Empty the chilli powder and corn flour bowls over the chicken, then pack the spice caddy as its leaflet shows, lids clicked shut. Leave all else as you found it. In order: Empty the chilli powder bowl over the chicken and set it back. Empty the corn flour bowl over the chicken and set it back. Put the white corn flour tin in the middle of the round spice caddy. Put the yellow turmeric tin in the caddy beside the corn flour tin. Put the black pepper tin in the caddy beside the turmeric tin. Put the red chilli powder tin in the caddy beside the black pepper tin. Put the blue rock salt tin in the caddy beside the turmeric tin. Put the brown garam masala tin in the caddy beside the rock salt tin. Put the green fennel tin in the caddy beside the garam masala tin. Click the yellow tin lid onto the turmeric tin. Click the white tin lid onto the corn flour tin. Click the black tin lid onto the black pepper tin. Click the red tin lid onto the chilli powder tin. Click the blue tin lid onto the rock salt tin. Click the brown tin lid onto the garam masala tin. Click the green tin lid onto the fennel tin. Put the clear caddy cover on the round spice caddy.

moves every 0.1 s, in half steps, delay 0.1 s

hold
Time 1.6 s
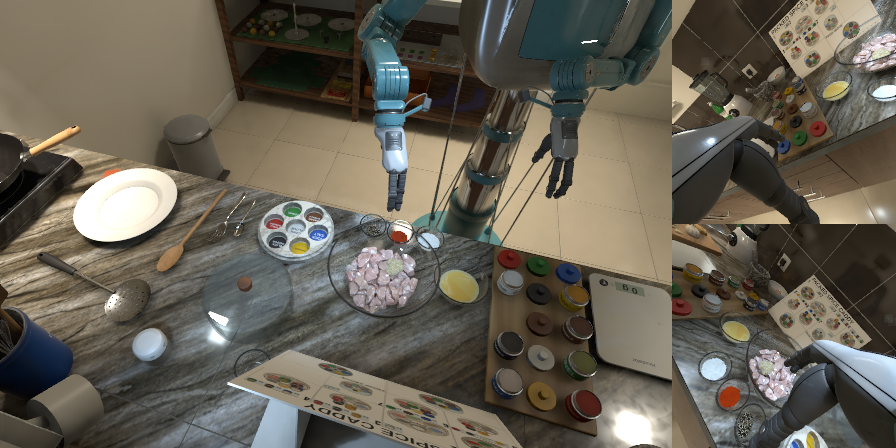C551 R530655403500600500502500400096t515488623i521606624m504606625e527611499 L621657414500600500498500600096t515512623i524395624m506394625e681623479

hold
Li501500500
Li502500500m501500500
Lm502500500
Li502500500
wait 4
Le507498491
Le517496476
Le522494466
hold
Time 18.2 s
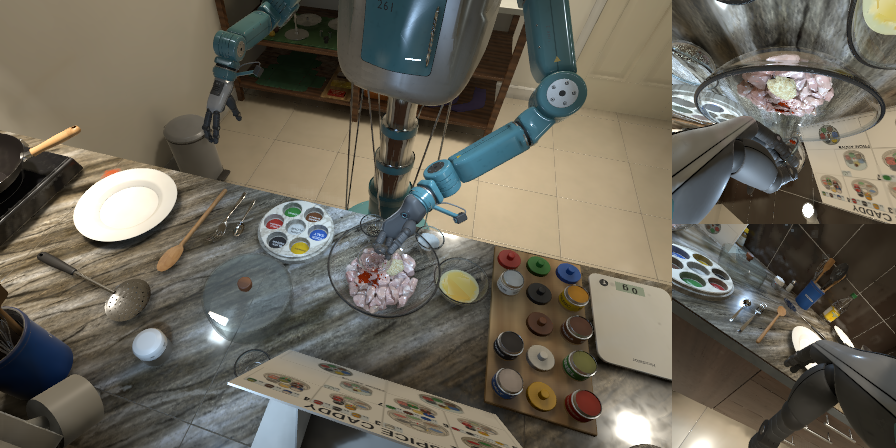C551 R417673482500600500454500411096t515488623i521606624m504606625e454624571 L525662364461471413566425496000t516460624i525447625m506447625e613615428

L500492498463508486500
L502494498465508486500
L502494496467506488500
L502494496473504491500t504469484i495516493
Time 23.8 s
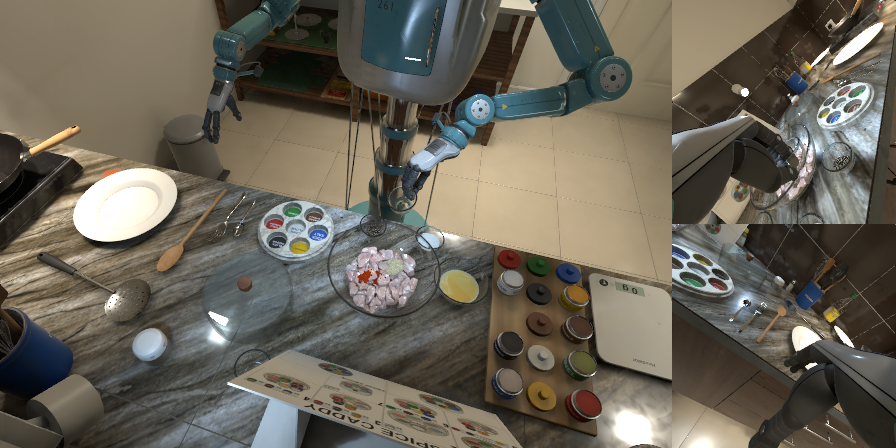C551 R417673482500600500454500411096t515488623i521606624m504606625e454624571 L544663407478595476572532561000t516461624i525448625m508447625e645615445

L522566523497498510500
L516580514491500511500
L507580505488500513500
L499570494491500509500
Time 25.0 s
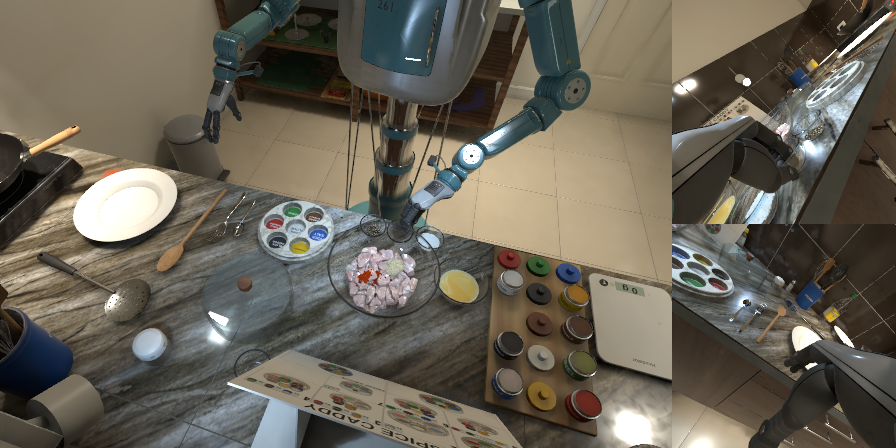C551 R417673482500600500454500411096t515488623i521606624m504606625e454624571 L544692404468590471566543561000t516461624i525448625m508447625e636630461

hold
hold
Lt502482493i495507497m498509496
Lt500499500i501500500m500501500
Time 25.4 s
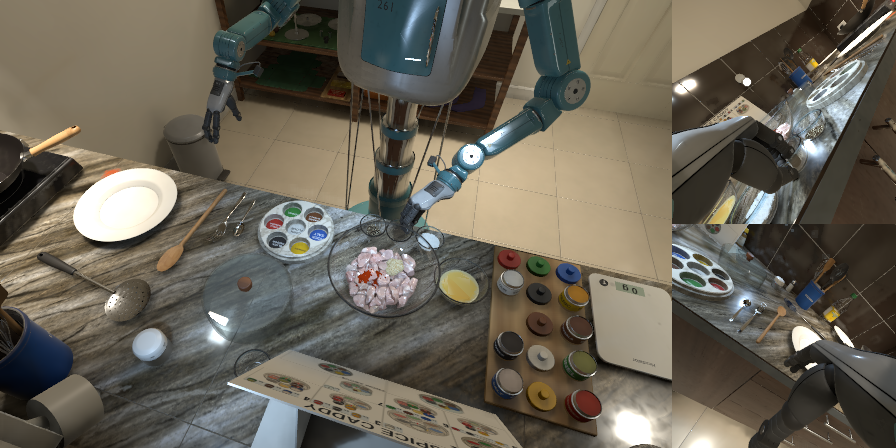C551 R417673482500600500454500411096t515488623i521606624m504606625e454624571 L544692404468590471566543561000t516462624i527450624m508447625e636630461

Lt500501500i501499500m500499500
L500500498t500501500i502498500m500498500
Lt500501499i500498499m500498499
Lt500502499i500497499m500497499
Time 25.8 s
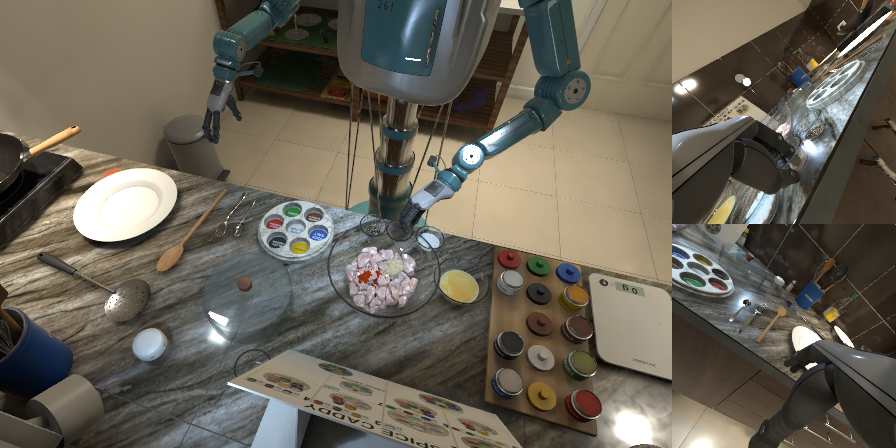C551 R417673482500600500454500411096t515488623i521606624m504606625e454624571 L544692404468590471566543561004t516465624i528448624m508445626e636630461

Lt500508499i500489500m500490499
Lt500508500i499489501m499491500
Lt499505501i498492502m499494501
Lt499501501m499499501
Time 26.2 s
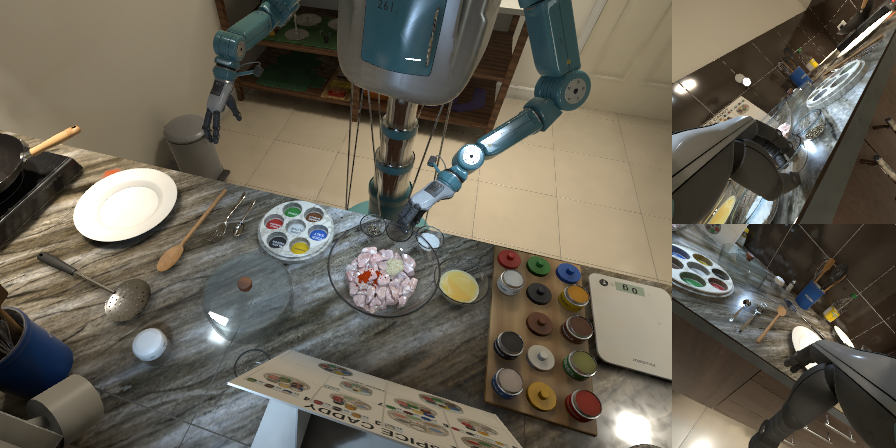C551 R417673482500600500454500411096t515488623i521606624m504606625e454624571 L544692404468590471566543561020t516471624i528438624m508436625e636630461

Li497499501
L500498500t500499500m499500500
Lt500499500
hold
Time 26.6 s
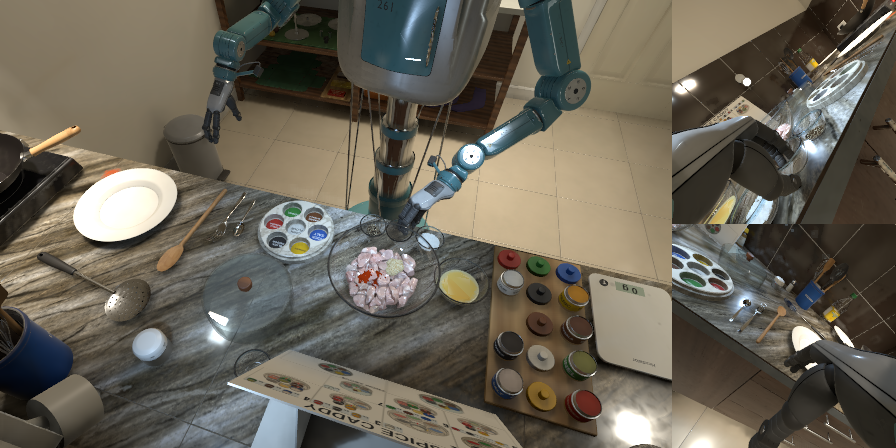C551 R417673482500600500454500411096t515488623i521606624m504606625e454624571 L544692404468590471566543561021t515471624i524436626m506435625e636630461

hold
L509476509
L520454516500498500500t500501500i500499500m500499500e541470491
L541454513500488500500e545472507
L556466505500476500500e541484531
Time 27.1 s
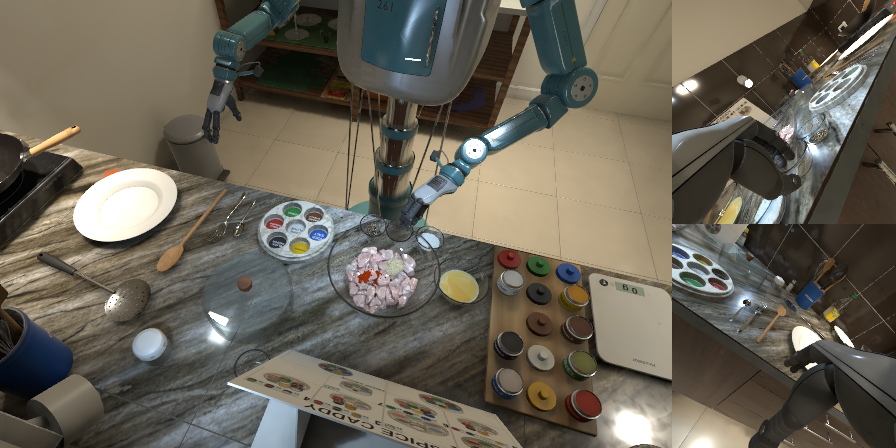C551 R417673482500600500454500411096t515488623i521606624m504606625e454624571 L547686406468590470566543562021t515471624i524435626m506435625e642626461

L563476499498468500500e533492542
L561482497498468500500
L549490496500476500500
L533498496500484500500
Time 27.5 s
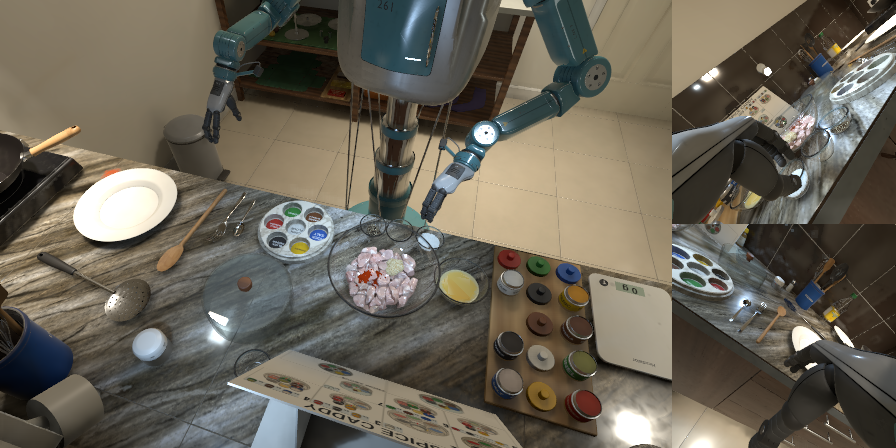C551 R417673482500600500454500411096t515488623i521606624m504606625e454624571 L560681405475590464551544574022t515472624i524435626m506434625e649624468

L517500496
hold
hold
hold
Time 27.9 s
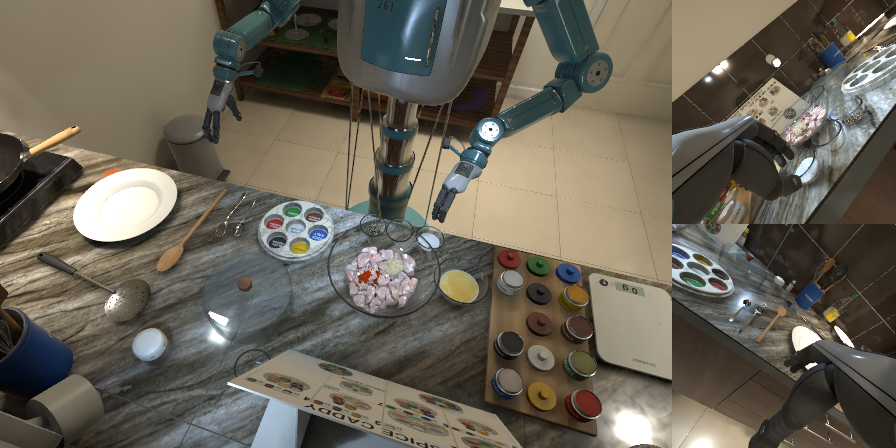C551 R417673482500600500454500411096t515488623i521606624m504606625e454624571 L564681405477590463547544576022t515472624i524435626m506434625e649624470

hold
L495516493
L491530487
L490538485
L490538485
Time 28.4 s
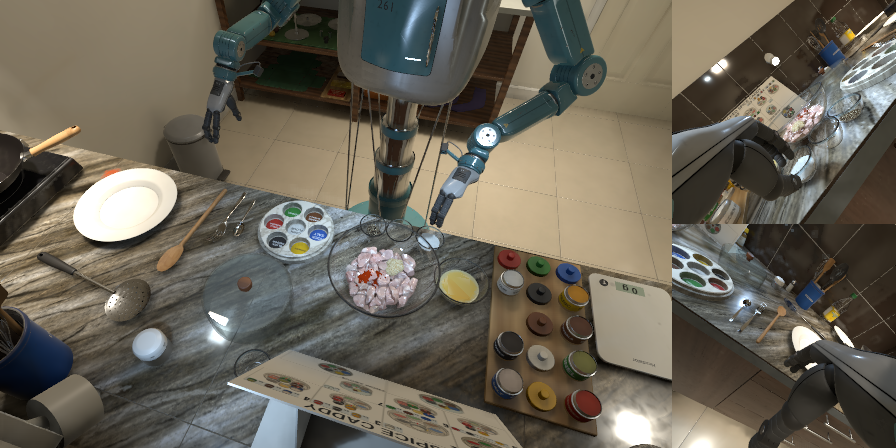C551 R417673482500600500454500411096t515488623i521606624m504606625e454624571 L562686403477590463547544576022t515472624i524435626m506434625e645627470

L492536485
L493530487
L497518494
hold
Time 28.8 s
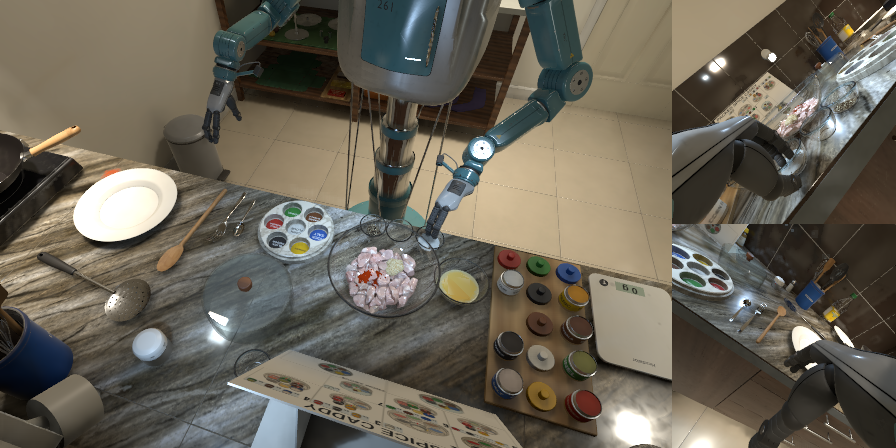C551 R417673482500600500454500411096t515488623i521606624m504606625e454624571 L561692400477590463547544576022t515472624i524435626m506434625e641630471

L500500500
Lt500497500i500504500m500503500
Lt500494500i500506500m500505500
Li500506500m500505500
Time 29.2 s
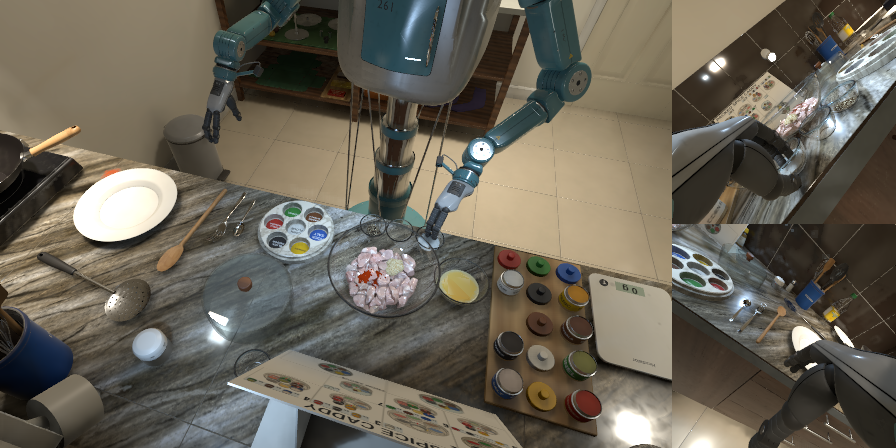C551 R417673482500600500454500411096t515488623i521606624m504606625e454624571 L561692400477590463547544576017t515469624i524438626m506437626e640630471

Lt500495500i499507500m500506500
Lt500495500i500507500m500506500
Lt500495500i500507500m500506500
Lt500495500i500506500m500506500
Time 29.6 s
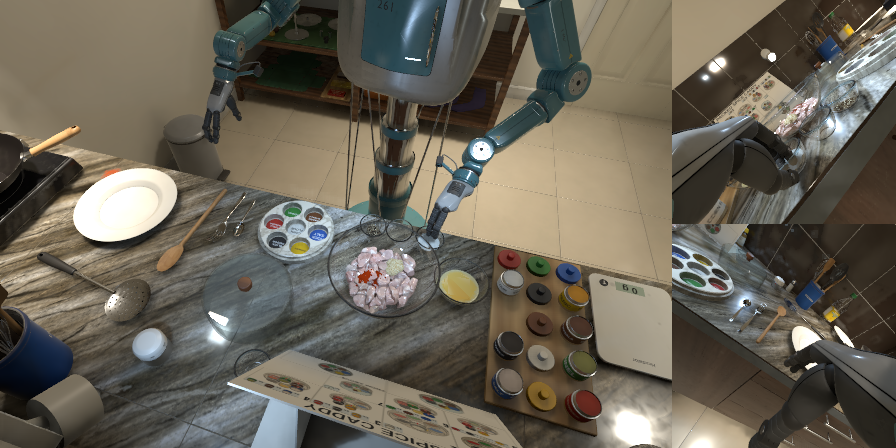C551 R417673482500600500454500411096t515488623i521606624m504606625e454624571 L561692400477590463547544576004t515464625i524446626m506444626e641630471

Lt500497500i500507499m500506500
Lt500493498i499506498m500504498
L500502500t502478491i496513495m499511494
Lt504464483i494517492m498516490
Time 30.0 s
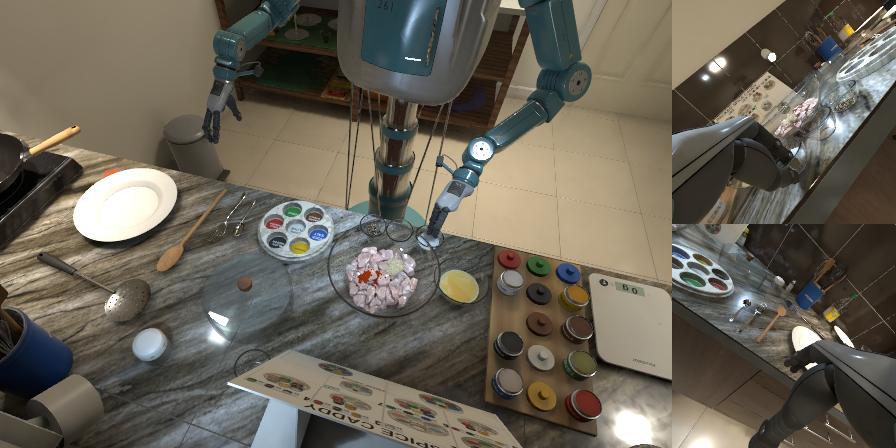C551 R417673482500600500454500411096t515488623i521606624m504606625e454624571 L561692400477590463547544576000t514464625i524451625m507447626e640630471

Lt506460480i494517492m498518490
Lt506461480
hold
hold
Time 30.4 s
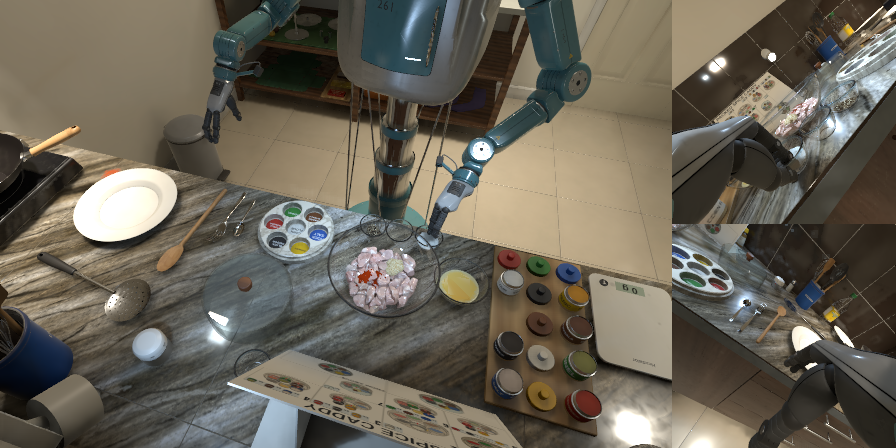C551 R417673482500600500454500411096t515488623i521606624m504606625e454624571 L561692400477590463547544576000t514463625i524452625m506447626e640630471

hold
hold
hold
hold
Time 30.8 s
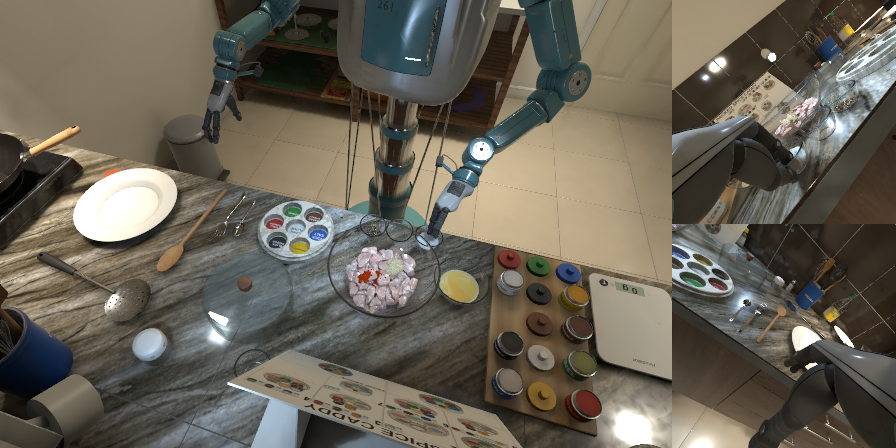C551 R417673482500600500454500411096t515488623i521606624m504606625e454624571 L561692400477590463547544576000t514463625i524452625m506447626e640630471

hold
hold
hold
hold
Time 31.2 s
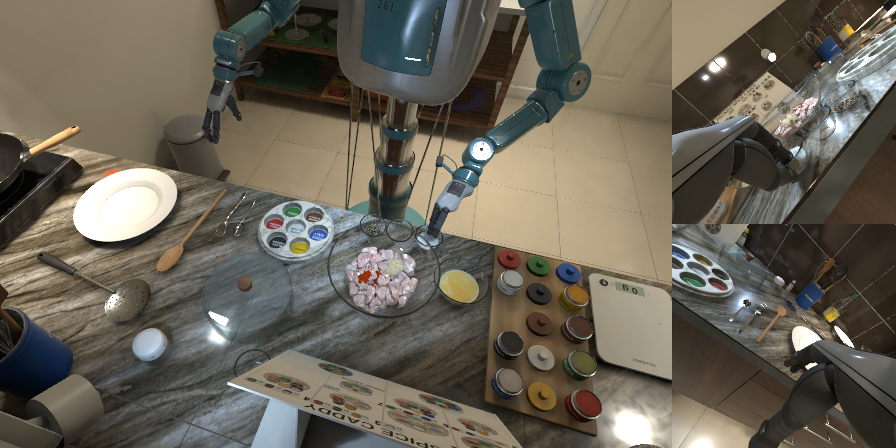C551 R417673482500600500454500411096t515488623i521606624m504606625e454624571 L561692400477590463547544576000t514463625i524452625m506447626e640630471

hold
hold
hold
hold
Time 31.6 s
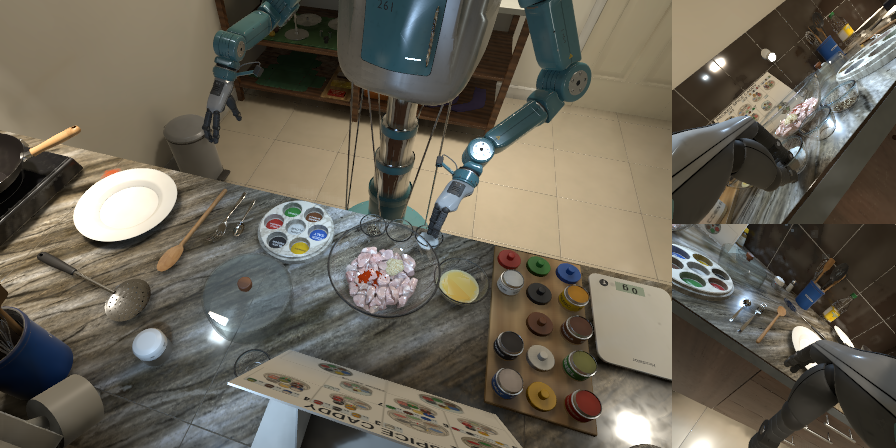C551 R417673482500600500454500411096t515488623i521606624m504606625e454624571 L561692400477590463547544576000t514463625i524452625m506447626e640630471

hold
hold
hold
hold
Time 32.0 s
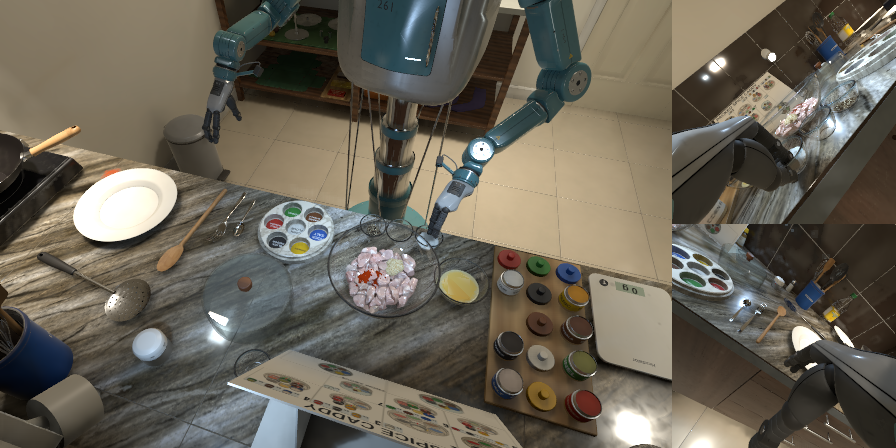C551 R417673482500600500454500411096t515488623i521606624m504606625e454624571 L561692400477590463547544576000t514463625i524452625m506447626e640630471

L502480500
L506456503
L505436505502500500500
L504426504504500498500e539458458
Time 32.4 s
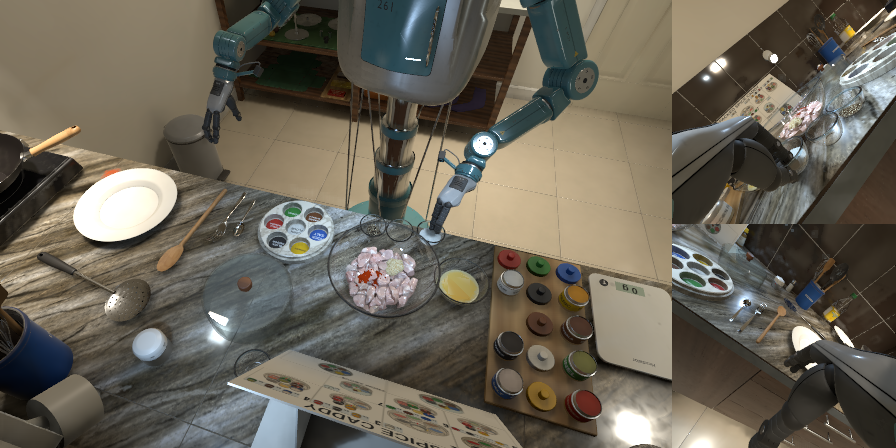C551 R417673482500600500454500411096t515488623i521606624m504606625e454624571 L562685401477590463547543577000t513463625i524452625m506447626e645627468

L500416500507500495500
L495414493511500491500
L480422482509502489500
L464436468502506486500
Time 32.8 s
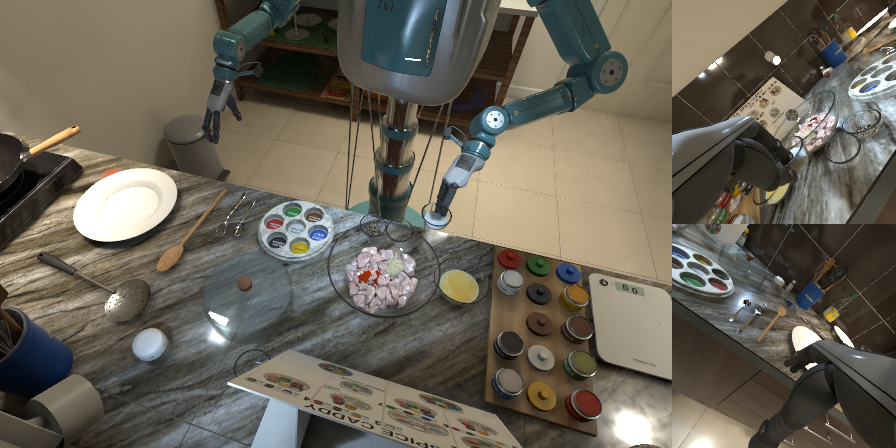C551 R417673482500600500454500411096t515488623i521606624m504606625e454624571 L560667399482593469550536579000t513463625i524452625m506447626e650618456

L445462453492510483500
L432488442486514482500
L425502437482516482500
L425506435480516484500e421518456
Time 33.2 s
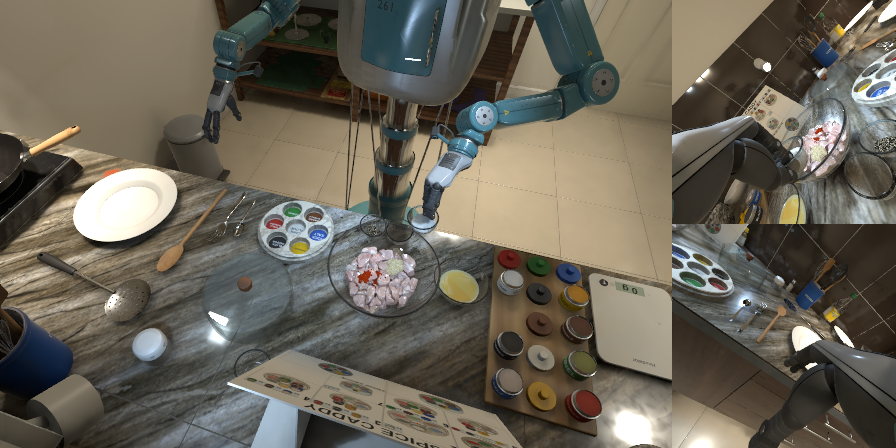C551 R417673482500600500454500411096t515488623i521606624m504606625e454624571 L548663388492592462561535571000t513463625i524452625m506447626e636621446

L425506435480514484500e421510456
L427506435482514484500
L425506437482516484500
L429506439482514484500
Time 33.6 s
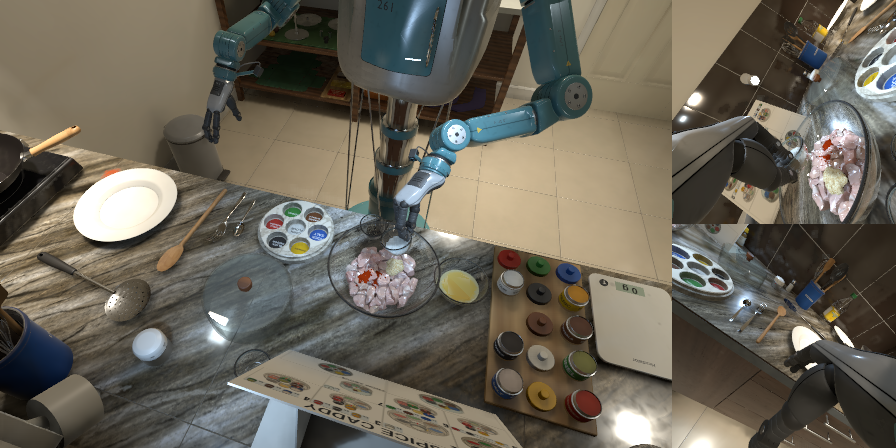C551 R417673482500600500454500411096t515488623i521606624m504606625e454624571 L532665374498587451573535559000t513463625i524452625m506447626e619623437

L443504451485512488500
L462504467489508493500
L482502484
L495500495498502500500
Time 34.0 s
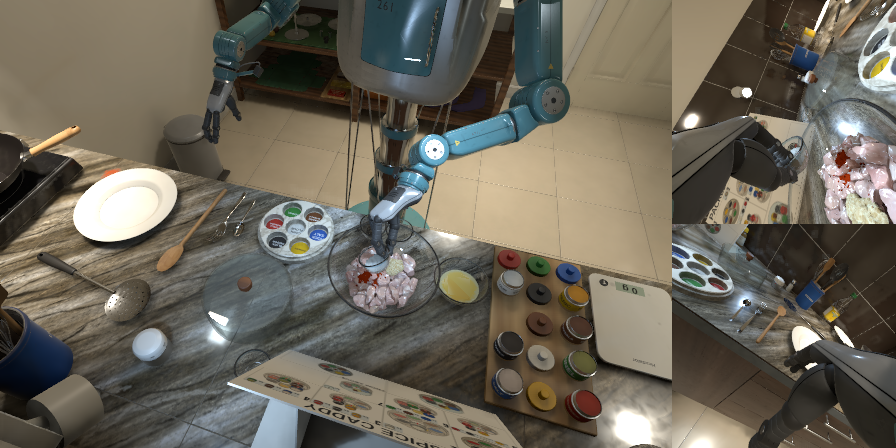C551 R417673482500600500454500411096t515488623i521606624m504606625e454624571 L523665366501583444578534552000t513463625i524452625m506447626e608622433

L500500500
hold
hold
hold
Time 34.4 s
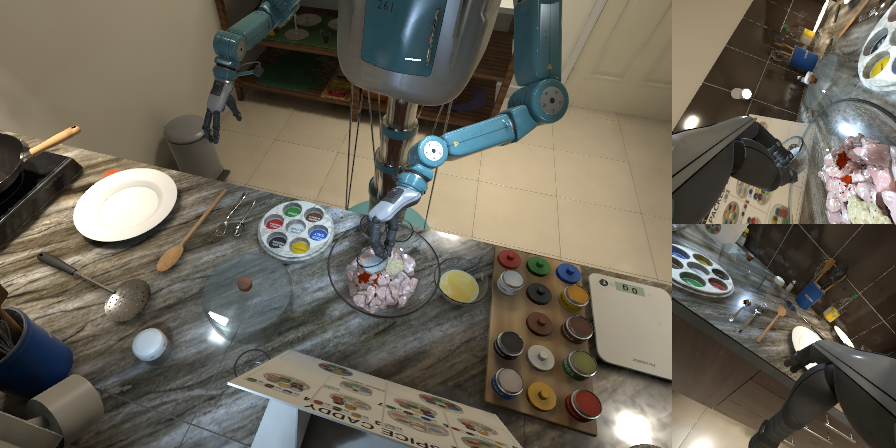C551 R417673482500600500454500411096t515488623i521606624m504606625e454624571 L523665366501583444579534552000t513463625i524452625m506447626e608622433

hold
hold
hold
hold
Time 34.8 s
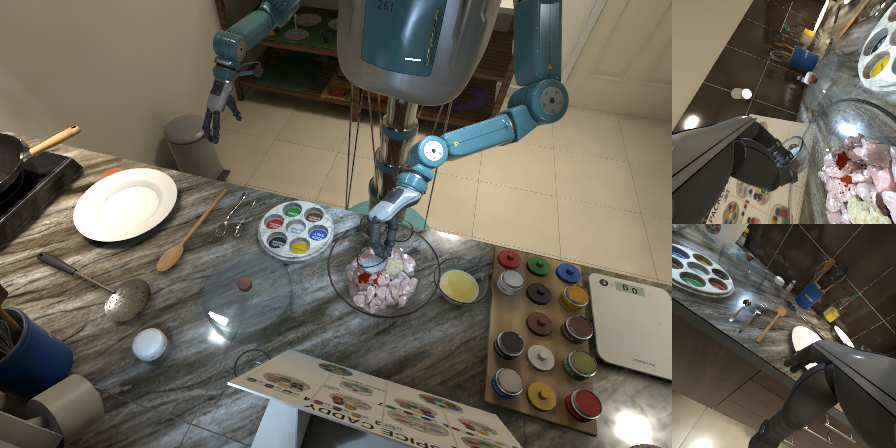C551 R417673482500600500454500411096t515488623i521606624m504606625e454624571 L523665366501583444579534552000t513463625i524452625m506447626e608622433

hold
hold
hold
hold
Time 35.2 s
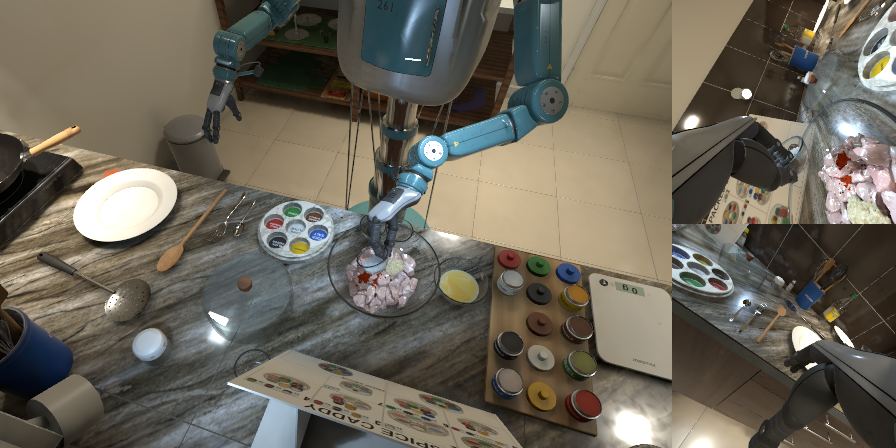C551 R417673482500600500454500411096t515488623i521606624m504606625e454624571 L523665366501583444579534552000t513463625i524452625m506447626e609622433

hold
hold
hold
hold
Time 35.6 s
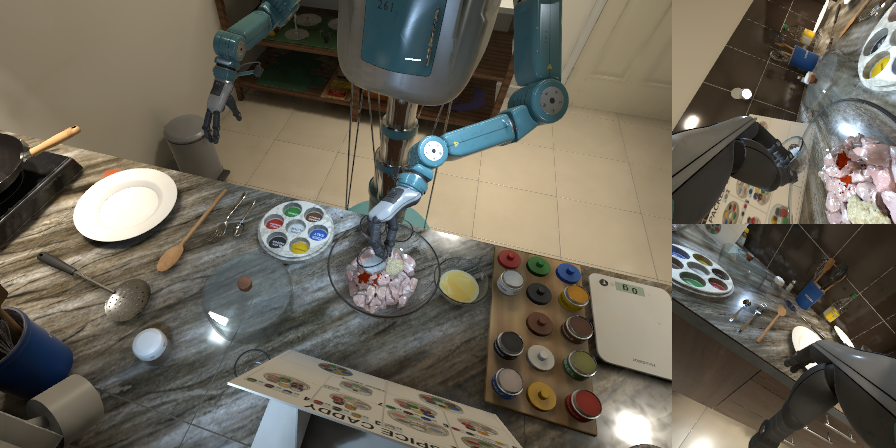C551 R417673482500600500454500411096t515488623i521606624m504606625e454624571 L523665366501583444579534552000t513463625i524452625m506447626e609622433

hold
hold
hold
hold
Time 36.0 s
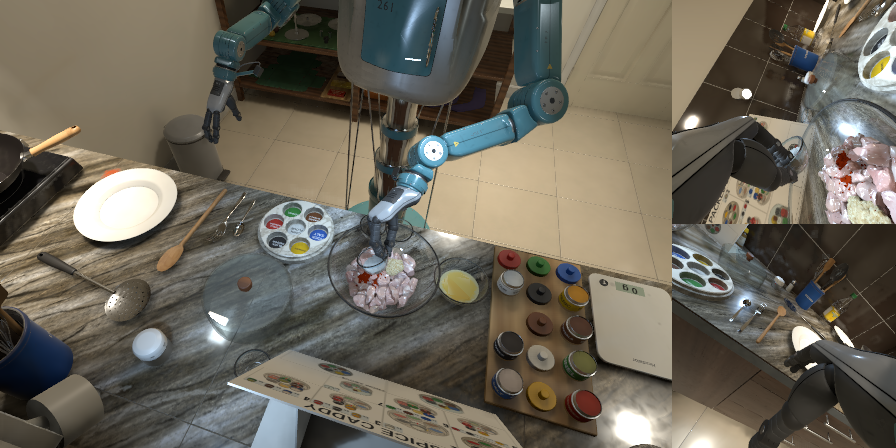C551 R417673482500600500454500411096t515488623i521606624m504606625e454624571 L523665366501583444579534552000t513463625i524452625m506447626e609622433

hold
hold
hold
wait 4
L500500500493506489500
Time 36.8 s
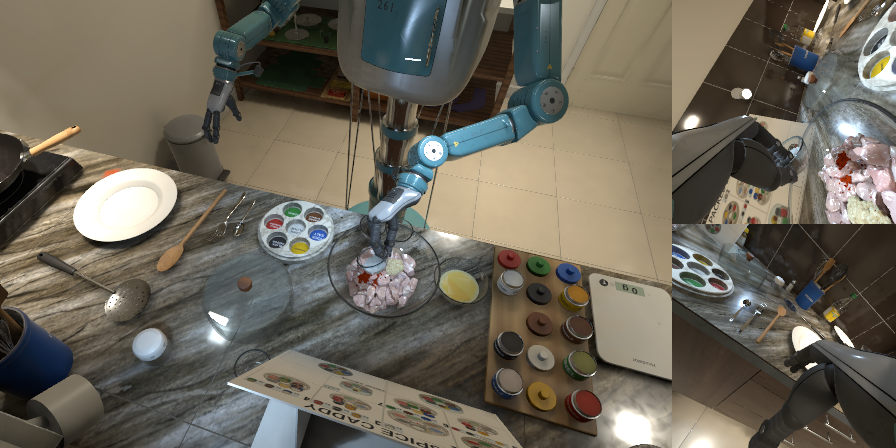C551 R417673482500600500454500411096t515488623i521606624m504606625e454624571 L523665366501583444579534552000t513463625i524452625m506447626e609622433

L500502500486512478500
L500502500483516474500
L500502502483518472500
L500502502481518470500
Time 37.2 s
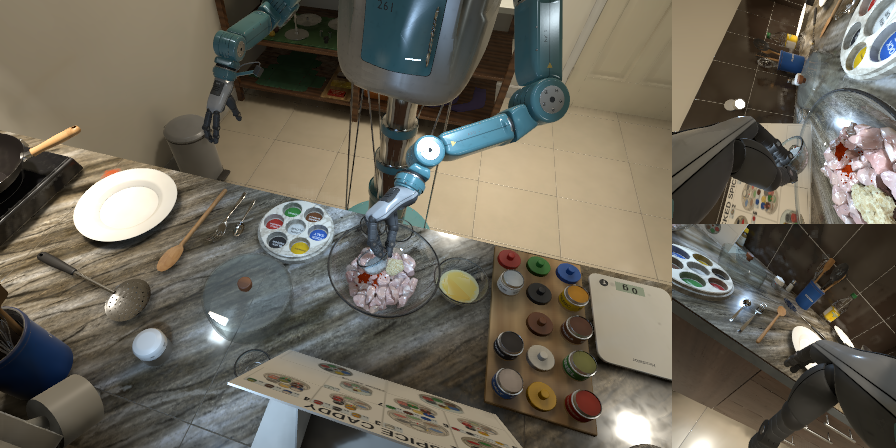C551 R417673482500600500454500411096t515488623i521606624m504606625e454624571 L524665365508575435589524539000t513463625i524452625m506447626e608620431

L500504502481518470500
L500502502483518472500
L500502500483518472500
L500502500481518472500e495484487
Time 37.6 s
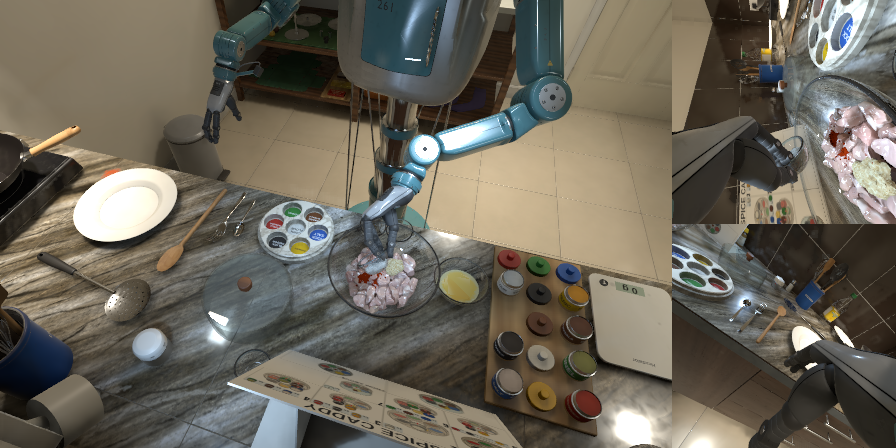C551 R417673482500600500454500411096t515488623i521606624m504606625e454624571 L524665365514563424597508525000t513463625i524452625m506447626e607618429

L502504502481516470500
L502504502481516470500
L500504502483518470500
L502502500481518472500
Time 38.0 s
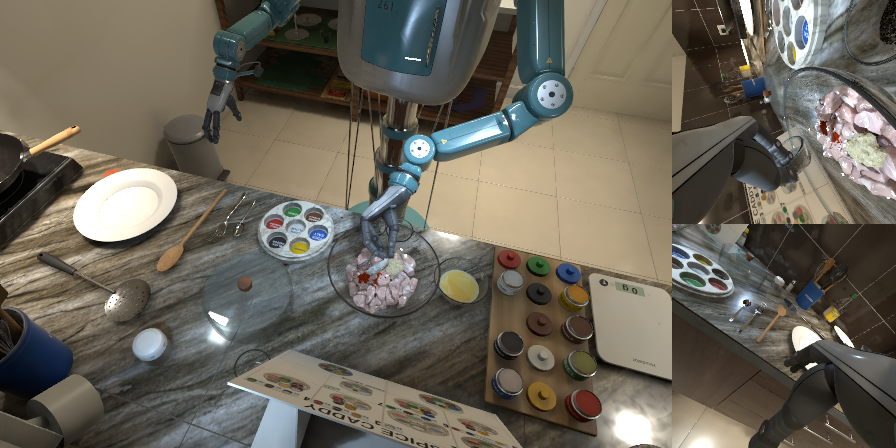C551 R417673482500600500454500411096t515488623i521606624m504606625e454624571 L524666365516549414599489512000t513463625i524452625m506447626e606616427

L502502500481518472500
L502504500479516473500
L502502500477514473500
L504502500475514473500
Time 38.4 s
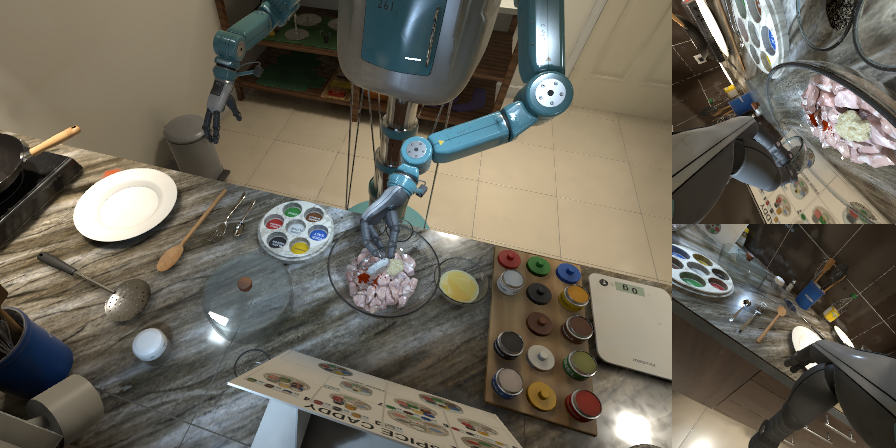C551 R417673482500600500454500411096t515488623i521606624m504606625e454624571 L525666365514532406595470504000t513463625i524452625m506447626e605615426

L502500500475516475500
L502500500475516475500
L504500500475514475500
L504500500477514473500e497494494
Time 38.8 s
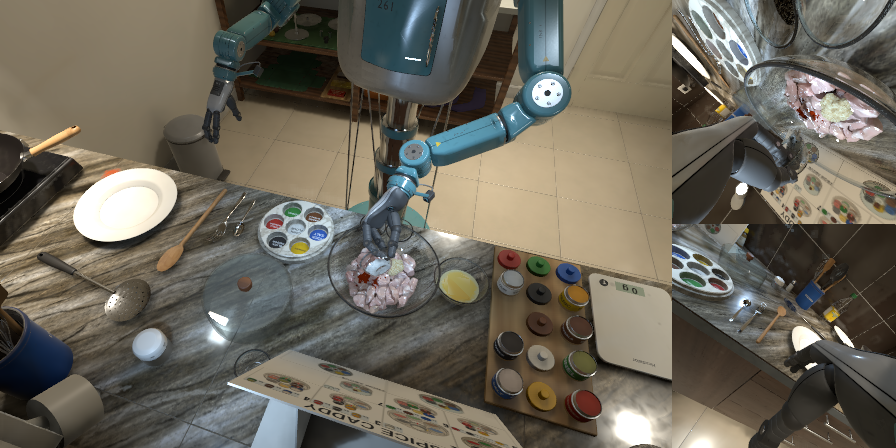C551 R417673482500600500454500411096t515488623i521606624m504606625e454624571 L525665364507512401588453501000t513463625i524452625m506447626e605615426

L502500502477514473500
L502496500475514475500
L502498500475514475500
L504498498473510475500
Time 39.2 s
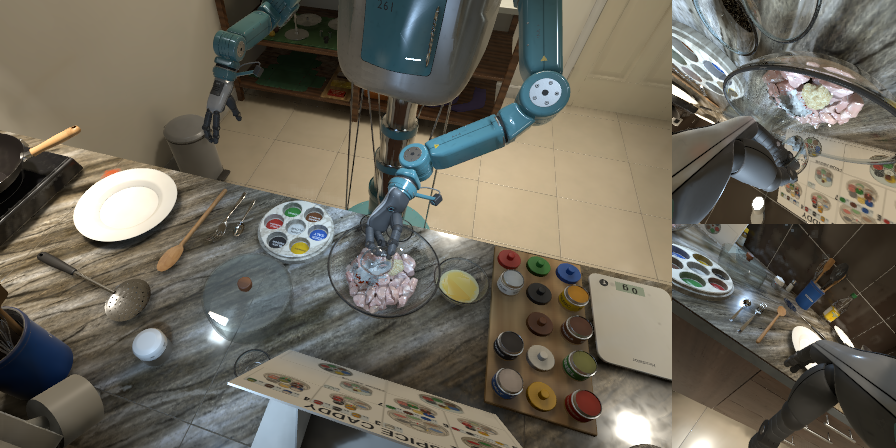C551 R417673482500600500454500411096t515488623i521606624m504606625e454624571 L525664365497493400578437502000t513463625i524452625m506447626e604614426

L502496498471508476500
L502496500468508478500
L502496500468508478500
L504496500471506476500
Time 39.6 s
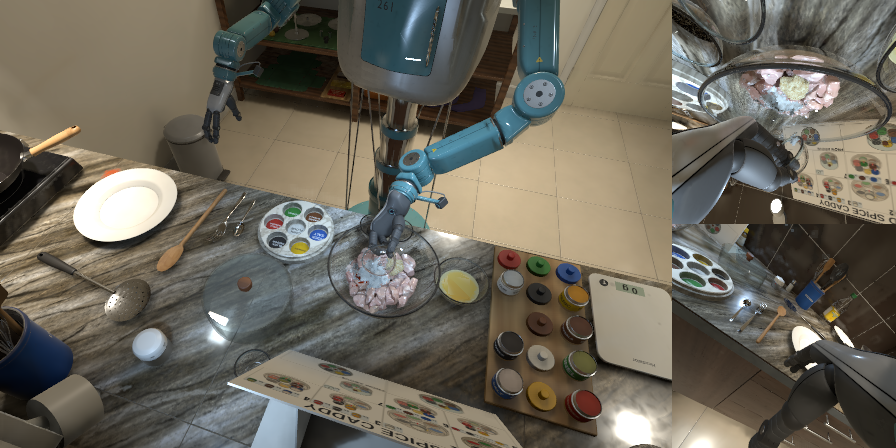C551 R417673482500600500454500411096t515488623i521606624m504606625e454624571 L525662365488473405566426513000t513463625i524452625m506447626e603615427

L502494498471506476500e488500499
L502494498469508476500
L502494498468508478500
L502494498472506481500
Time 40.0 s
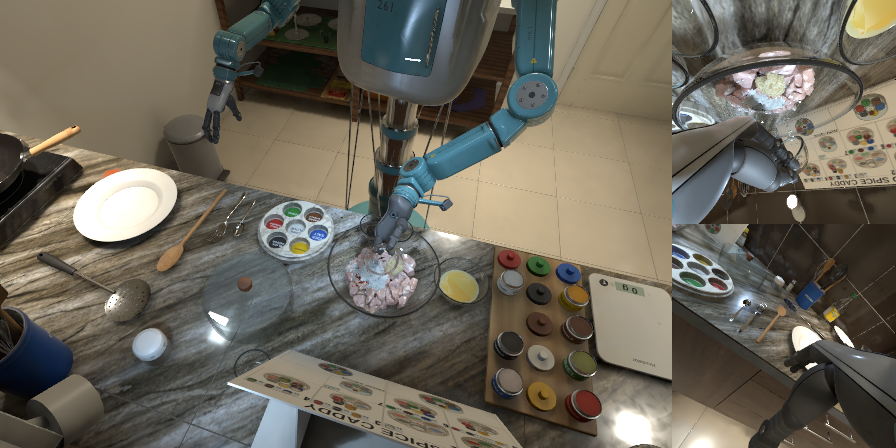C551 R417673482500600500454500411096t515488623i521606624m504606625e454624571 L525660365477455414554420527000t513463625i524452625m506447626e600616427

L502494498478504483500
L502496498487504490500
L500498500
hold
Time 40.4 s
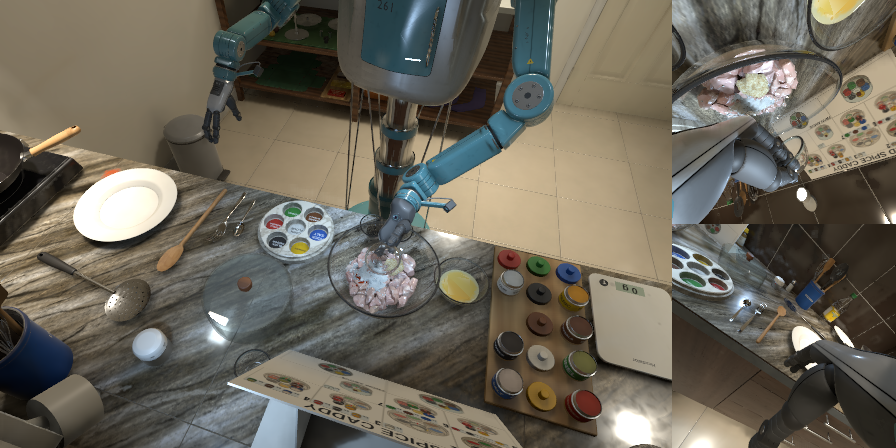C551 R417673482500600500454500411096t515488623i521606624m504606625e454624571 L525659365471448420549420534000t513463625i524452625m506447626e600616427

hold
hold
hold
hold
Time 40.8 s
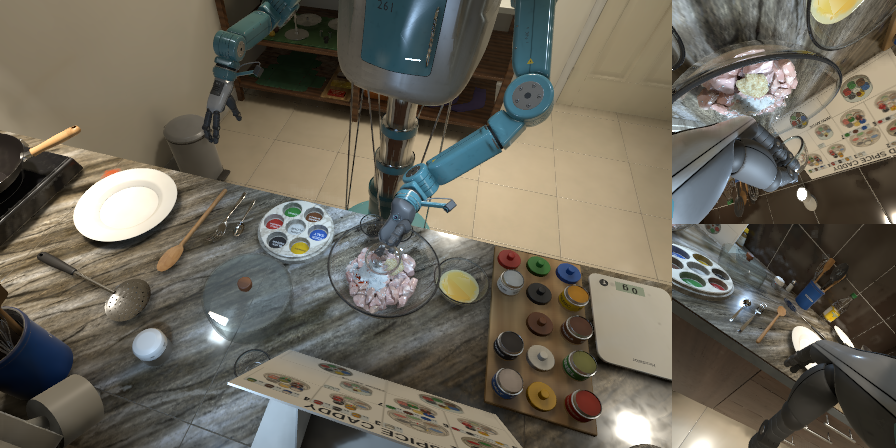C551 R417673482500600500454500411096t515488623i521606624m504606625e454624571 L525659365471448420549420534000t513463625i524452625m506447626e600616427

hold
hold
hold
hold
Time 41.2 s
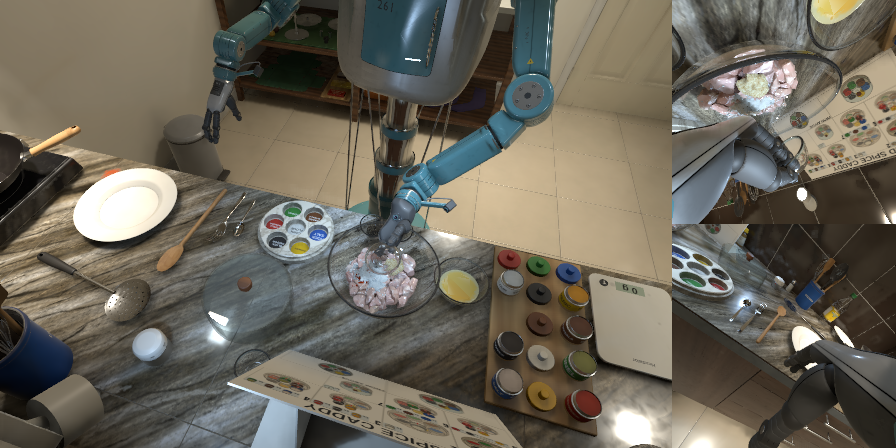C551 R417673482500600500454500411096t515488623i521606624m504606625e454624571 L525659365471448420549420534000t513463625i524452625m506447626e600616427

hold
hold
hold
hold
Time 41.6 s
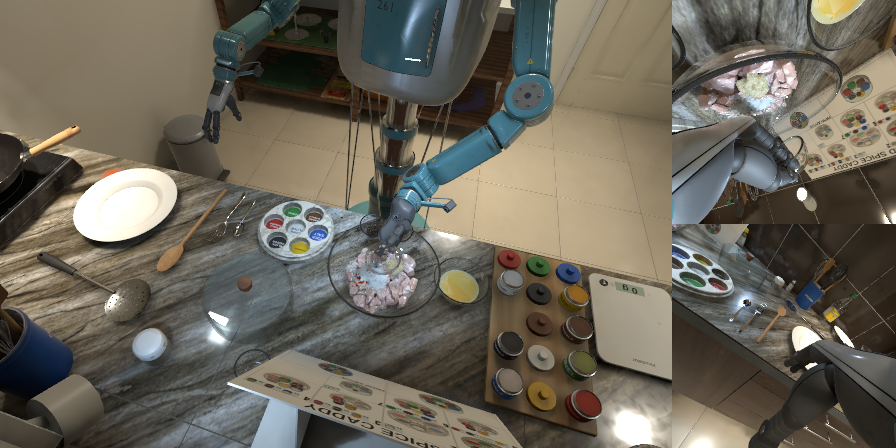C551 R417673482500600500454500411096t515488623i521606624m504606625e454624571 L525659365471448420549420534000t513463625i524452625m506447626e600616427

hold
hold
hold
hold
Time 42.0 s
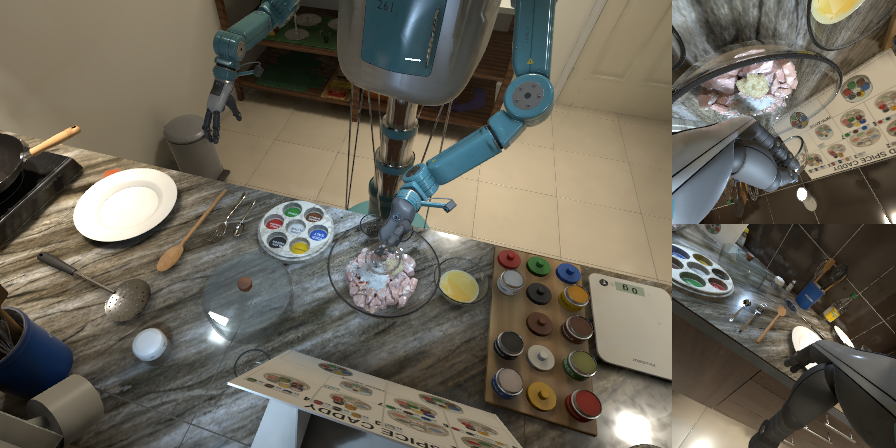C551 R417673482500600500454500411096t515488623i521606624m504606625e454624571 L525659365471448420549420534000t513463625i524452625m506447626e600616427

hold
hold
L500502500511496507500
L498506502522494515500
